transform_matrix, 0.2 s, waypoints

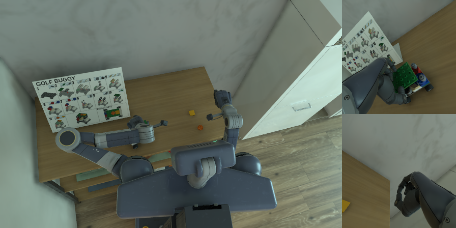R 519 -209 150, 50 0 -86, 86 8 50, 0, tips 17 40 105, 20 51 107, 7 44 67, -10 42 60, -22 40 55. L 358 200 112, 1 -1 -100, -92 -40 0, 29, tips 16 -19 106, 16 -81 106, 6 -45 63, -10 -42 56, -22 -42 51. Base. Camera -162 173 1268, 46 -11 -88, -6 -99 9
right matrix: -0.073 0.862 0.502 0.519 0.996 0.085 -0.001 -0.209 -0.043 0.500 -0.865 0.150; gripper: 0.000; thumb: 0.017 0.040 0.105; index: 0.020 0.051 0.107; middle: 0.007 0.044 0.067; ring: -0.010 0.042 0.060; little: -0.022 0.040 0.055
left matrix: 0.402 -0.915 0.007 0.358 -0.915 -0.403 -0.010 0.200 0.012 -0.003 -1.000 0.112; gripper: 0.029; thumb: 0.016 -0.019 0.106; index: 0.016 -0.081 0.106; middle: 0.006 -0.045 0.063; ring: -0.010 -0.042 0.056; little: -0.022 -0.042 0.051
base: 0.000 0.000 0.000

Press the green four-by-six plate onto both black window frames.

right matrix: -0.073 0.863 0.501 0.521 0.996 0.086 -0.002 -0.208 -0.044 0.499 -0.866 0.150; thumb: 0.018 0.042 0.105; index: 0.020 0.050 0.107; little: -0.021 0.040 0.054
left matrix: 0.403 -0.915 0.001 0.359 -0.915 -0.403 -0.007 0.202 0.006 0.002 -1.000 0.109; gripper: 0.015; thumb: 0.016 -0.023 0.106; index: 0.017 -0.072 0.106; ring: -0.011 -0.042 0.057
